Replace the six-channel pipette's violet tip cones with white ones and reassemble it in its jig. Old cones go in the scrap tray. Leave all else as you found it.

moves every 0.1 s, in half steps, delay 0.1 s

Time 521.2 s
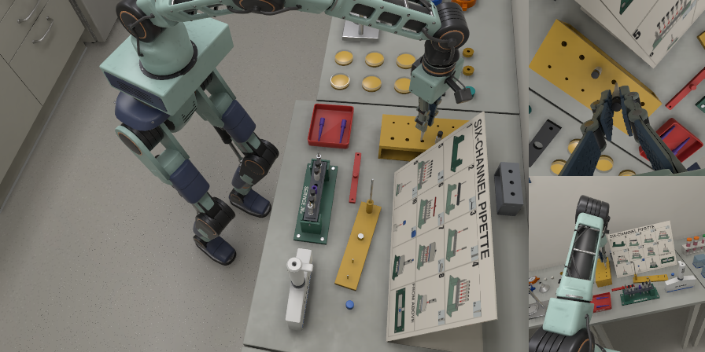C558 R561733425501600500425500433012e480632429

R424440469501530503500
R411452464501536503500
R409462463501538503500
R409470463502538501500
R410474461500536500500
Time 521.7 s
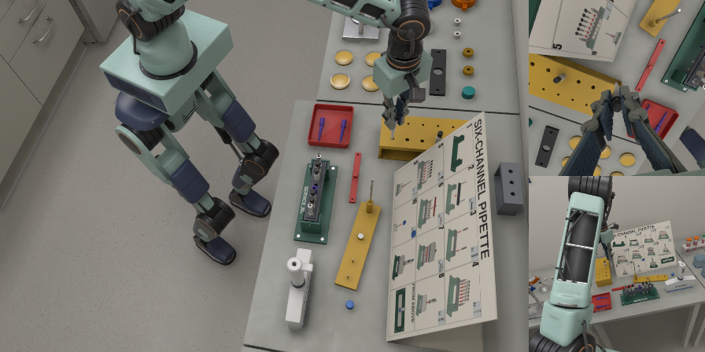C558 R540719416501600500409501459012e462613428

R408476460499536502500
R409478463501538503500
R409484463501538503500e441464507
R410492461501536503500
R408506460499538502500
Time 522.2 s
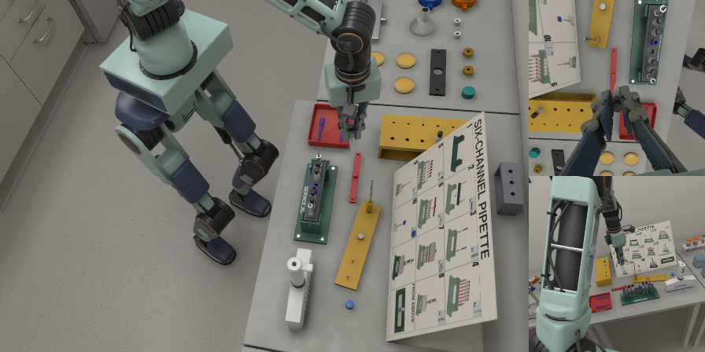C558 R515714406500600500400500493012e445600430

R413524464500536500500
R430544471500528500500
R450558479499520502500
R476558489499510502500
R494544498
